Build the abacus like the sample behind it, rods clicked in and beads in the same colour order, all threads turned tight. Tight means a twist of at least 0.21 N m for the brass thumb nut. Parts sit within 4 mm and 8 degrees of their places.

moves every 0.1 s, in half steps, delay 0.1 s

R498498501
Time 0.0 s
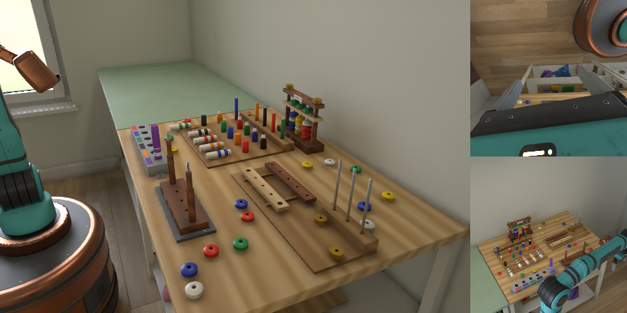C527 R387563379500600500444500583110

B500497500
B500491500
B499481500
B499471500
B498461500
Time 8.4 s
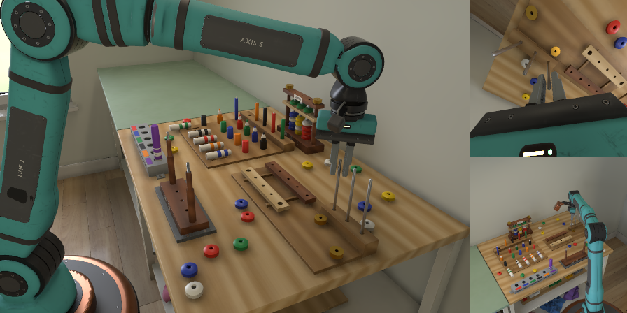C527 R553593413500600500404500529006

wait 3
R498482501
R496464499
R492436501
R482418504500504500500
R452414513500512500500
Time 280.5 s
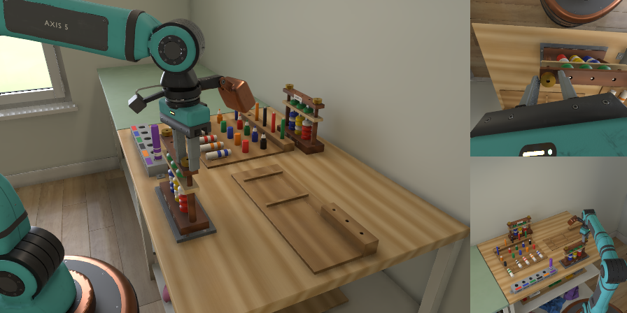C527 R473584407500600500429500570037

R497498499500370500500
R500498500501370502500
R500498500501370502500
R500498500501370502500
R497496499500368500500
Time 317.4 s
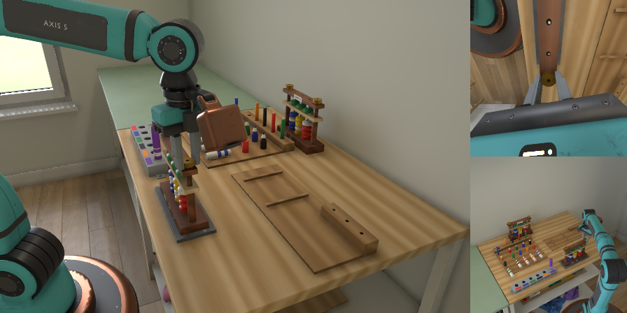C527 R473584407500600500582500558027

R498500501500542500500
R498500501500542500500
R498500501500542500500
R498500501500542500500
R498500501500540500500
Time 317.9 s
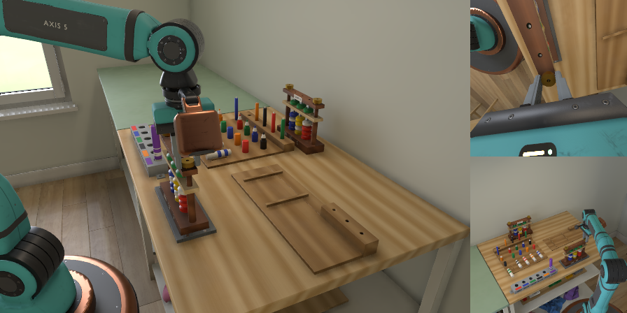C527 R473584407500600500596500528027

R498500501500540500500
R498500501500542500500
R498500501500542500500
R498500501500542500500
R498500501500542500500
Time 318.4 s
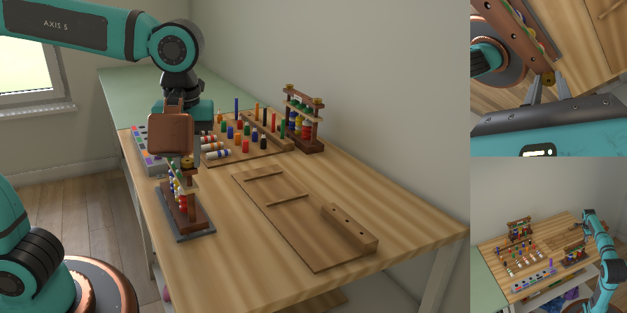C527 R473584407500600500600500496027

R498500501500542500500
R497500499500542500500
R497498499500542500500
R498498501500542500500
R498498501500542500500
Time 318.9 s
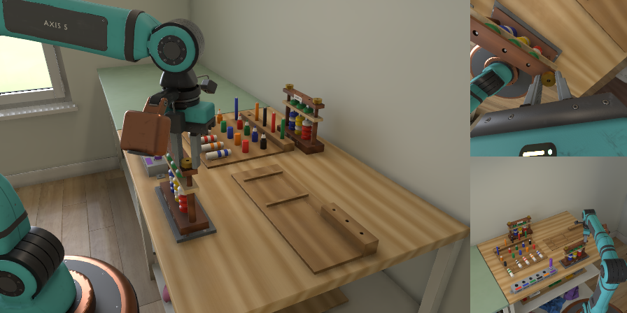C527 R473584407500600500593500464027

R498498501500538500500
R498498501500526500500
hold
R497498499500504500500
hold
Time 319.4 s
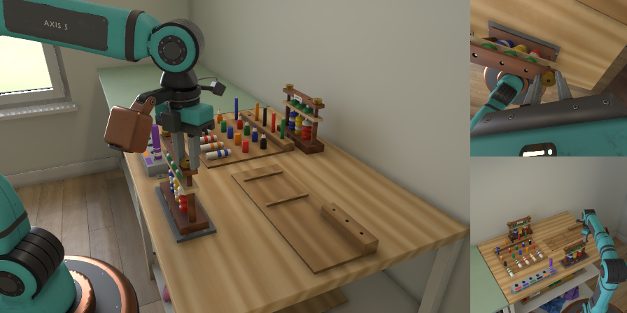C527 R473584407500600500582500442027

hold
R498500501500462500513
R498500501500422500500
R498500501500394500500
R497498499500390500500
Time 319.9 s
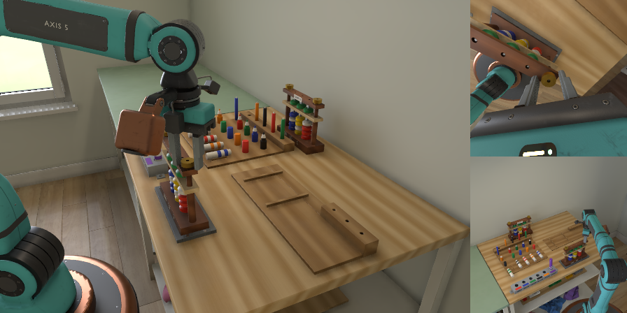C527 R473584407500600500595500468040

R497498499500390500500
R497498499500390500500
R498498501500388500500
R498498501501388497500
R498498501501390497500
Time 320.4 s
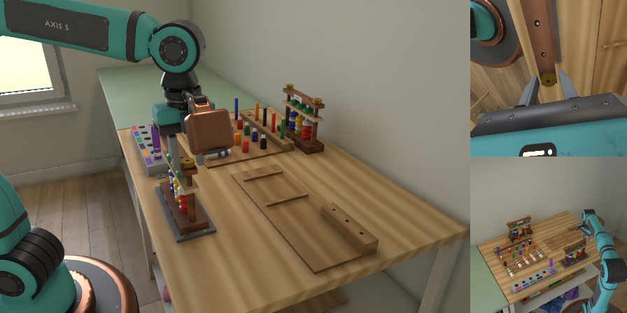C527 R473584407499600500585501552040

R497498499502390499500
R497498499500390500500
R499498498500396500500
R497498499500428500500
hold
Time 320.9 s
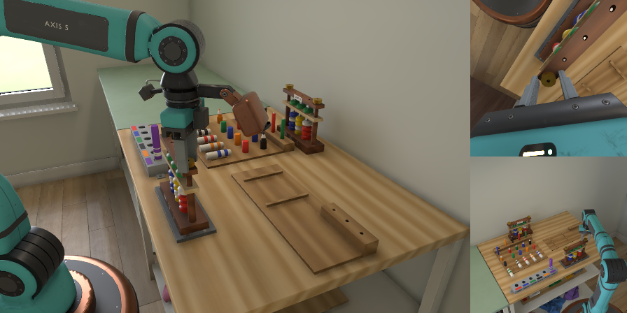C527 R473584407500600500518500598040

R498498501
R498498501502500499460
hold
hold
hold
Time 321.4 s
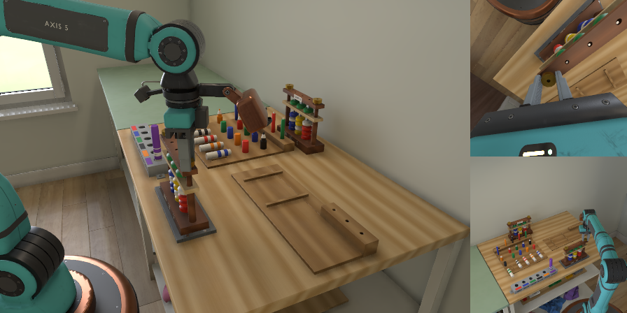C527 R473584407500600500509500600027

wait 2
R497498499499514498500
R497498499499530498500
R497498499500540500500
R498498501500542500500
R500498500500540500500
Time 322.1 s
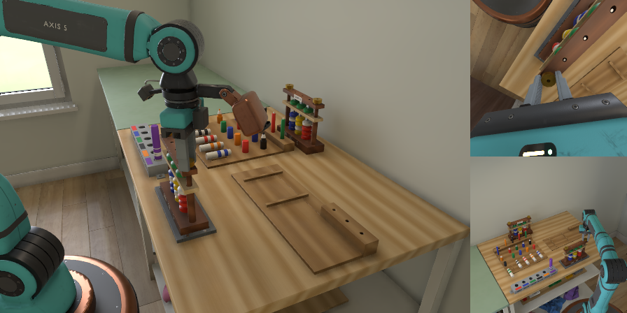C527 R473584407500600500527500596027

R500498500500540500500
R500498500500542500500
R497498499500542500500
R497498499500542500500
R497498499500540500500
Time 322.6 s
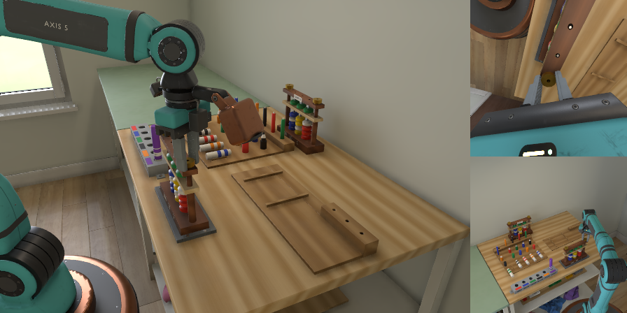C527 R473584407500600500556500583027

R498498501500540500500
R498498501500540500500
R498498501500542500500
R498498501500542500500
R498498501500542500500
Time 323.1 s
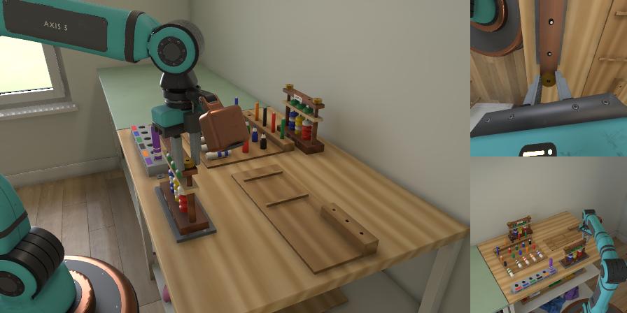C527 R473584407500600500580500560027

R497498499500542500500
R497498499500542500500
R497498499500540500500
R498498501500540500500
R498498501500540500500
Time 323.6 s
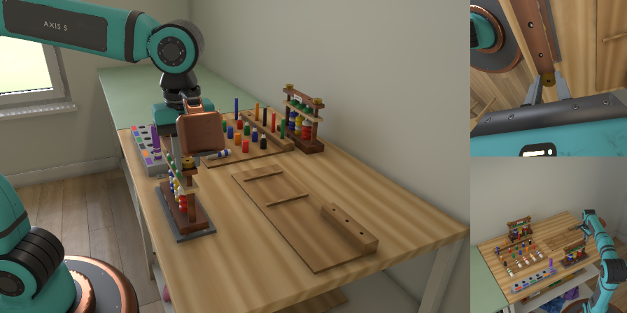C527 R473584407500600500595500532026

R500498500500542500500
R500498500500540500500
R498498501500496500500
hold
R496498499500482500500
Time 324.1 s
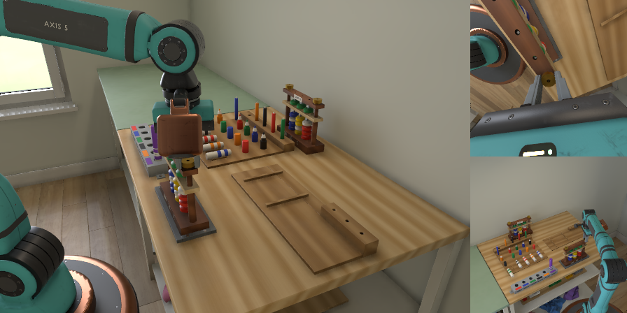C527 R473584407500600500599500514026

hold
hold
R497498499500508500500
R497498499500516500500
R499498498500516500500
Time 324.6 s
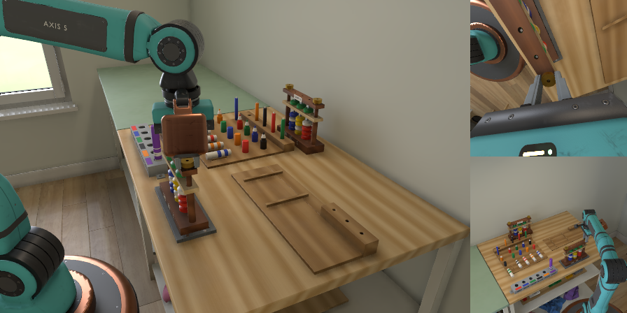C527 R473584407500600500599500515025

hold
hold
hold
R497498499500502500519
hold
hold
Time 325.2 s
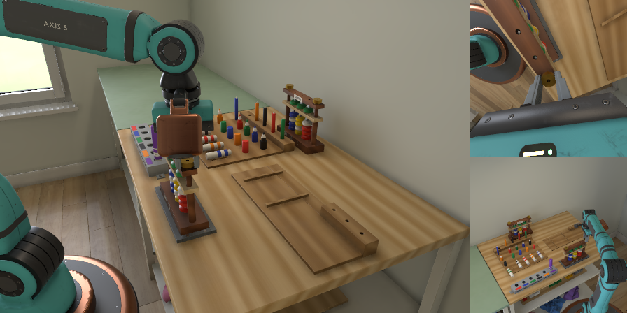C527 R473584407500600500599500510031

hold
hold
hold
R498484501
R498468501
R496436499500496500500
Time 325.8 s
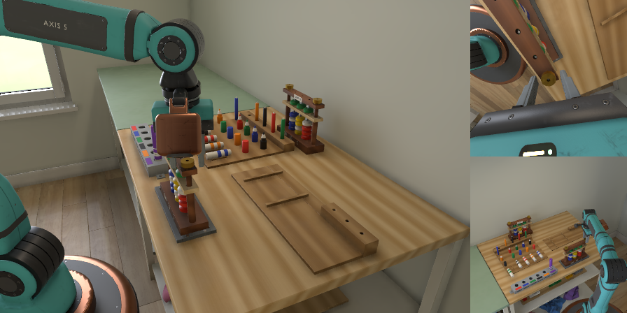C527 R473583406500600500600500509044

R490410495500488500500
R473384488500464500500
R457372481500440500500
R445380477500424500500
R445400475500422500536
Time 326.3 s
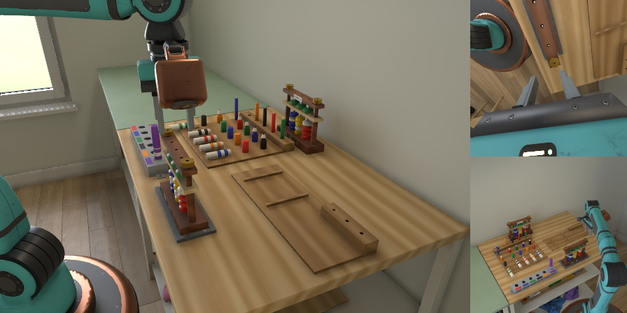C527 R468561404500600500594500534044

R452434479500432500500
R462466484500448500500
R477496489500468500500
R485510495500484500500
R494512496
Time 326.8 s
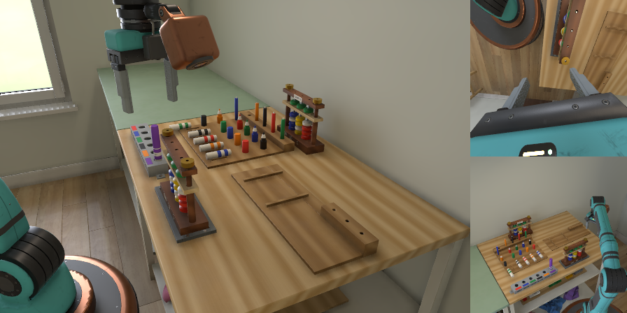C527 R460550401500600500571500570080

R497506499
hold
hold
hold
hold
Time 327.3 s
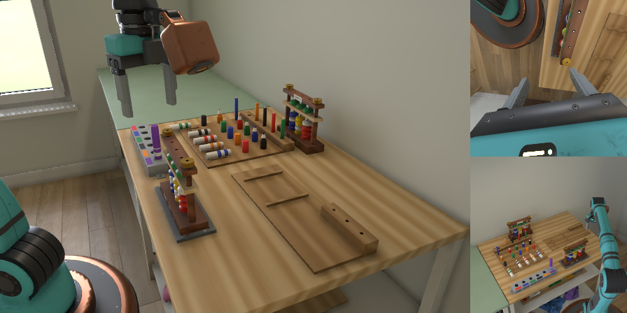C527 R460552400500600500570500571080

hold
hold
hold
hold
hold
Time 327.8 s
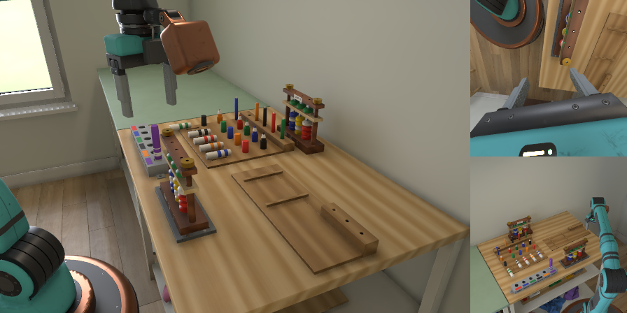C527 R460552400500600500570500571080

done
